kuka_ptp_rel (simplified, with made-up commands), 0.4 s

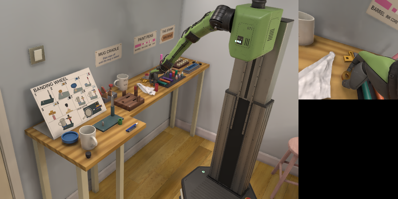R joints -49 50 50 -13 140, -11 -699 15, 17 -3 -99, -19 -98 -1, 16, tips 15 24 125, 15 66 125, 6 44 67, -10 40 59. Torso joints 863. Base. Camera 1392 582 892, -65 -60 -47, -70 71 5

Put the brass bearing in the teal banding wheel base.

PTP_REL {A1 -13.58, A2 9.81, A3 18.21, A4 -10.48, A5 9.08}
GRIP(1.3)
SET_thumb({thumb_x -0.9, thumb_y -5.7, thumb_z 1.7})
SET_index({index_x -0.9, index_y 6.1, index_z 1.9})
SET_middle({middle_x 0.1, middle_y 1.0, middle_z -3.5})
SET_ring({ring_x 0.0, ring_y 1.0, ring_z -1.6})
